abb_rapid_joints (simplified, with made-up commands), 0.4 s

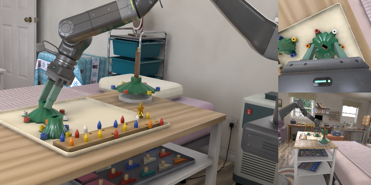R joints -43 64 48 18 46 138, 621 506 856, 12 42 -90, 97 -26 0, 60. Torso joints 447. Base. Camera -381 1074 1158, 70 -67 -22, -68 -73 6
MoveAbsJ [-42.9,64.2,48.4,18.2,46.5,137.9], v10, fine, tool0;
g_MoveTo 60.2;
Set_torso [447.1];
Set_base [0.0,0.0,0.0];

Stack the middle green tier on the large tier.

MoveAbsJ [-42.9,64.4,48.3,18.1,46.5,138.0], v10, fine, tool0;
g_MoveTo 36.2;
Set_base [0.1,0.2,0.0];
